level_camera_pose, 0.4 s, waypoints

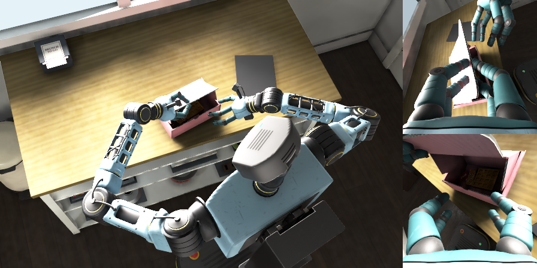R 137 1473 777, -75 65 12, 45 37 81, 71, tips 19 -43 131, 19 44 131, -19 44 131, -19 -44 131. L 8 1404 763, 64 60 47, 30 37 -88, 0, tips 19 7 130, 19 -7 130, -19 -7 131, -19 7 131. Base. Camera 1600, 5 91 42, 100 -5 0
R534868444425565512545537581071t500500500i500500500m500500500r500500500 L502851441564560547530537412000t500500500i500500500m500500500r500500500 B500500500

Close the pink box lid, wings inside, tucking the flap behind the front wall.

R534868444421561510529522593057t500508500i500493500m500492500r500508500 L500848443568560542532528409000t500486492i500520489m500525485r500475484
